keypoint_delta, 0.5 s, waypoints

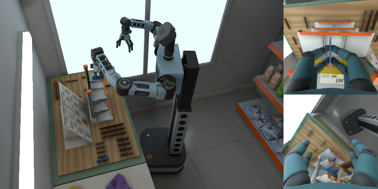R -114 1281 1720, -6 99 -12, 88 0 -48, 103, tips 18 -60 131, 19 59 131, -19 59 131, -19 -59 131. L -287 1270 1359, -9 100 4, 22 6 -97, 0, tips 18 6 131, 19 -7 131, -19 -7 131, -19 6 130. Base. Camera 1611, 2 73 68, 100 -2 0

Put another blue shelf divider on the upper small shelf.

R502499499496500502504499498t500500500i500500500m500500500r500500500 L502499500500499498500499499t500484492i500524486m500524486r500478486 B514488500
